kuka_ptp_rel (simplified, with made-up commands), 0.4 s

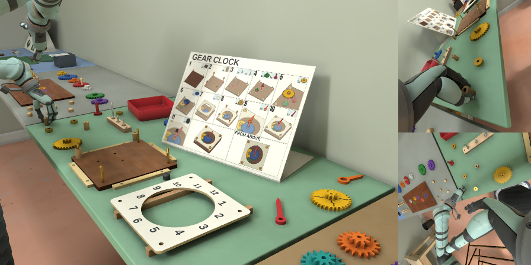R joints 119 30 -93 99 -52 31 -48, 360 214 314, -29 95 -10, 16 -6 -99, 81, tips 13 -10 103, 18 89 104, 3 90 105. L joints 5 68 -15 113 94 -59 -10, 394 325 21, 0 0 -100, -67 74 0, 12, tips 13 -26 104, 17 -51 106, 3 -50 105. Torso joints 264. Base. Camera 132 -1080 461, 51 78 -36, 83 -55 -2

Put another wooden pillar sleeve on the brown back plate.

R: PTP_REL {A1 -6.64, A2 -10.87, A3 0.20, A4 -8.63, A5 36.91, A6 -32.91, A7 33.70}
L: PTP_REL {A1 0.05, A2 -0.10, A3 -0.11, A4 -0.08, A5 -0.10, A6 -0.01, A7 -0.01}
L: GRIP(0.0)
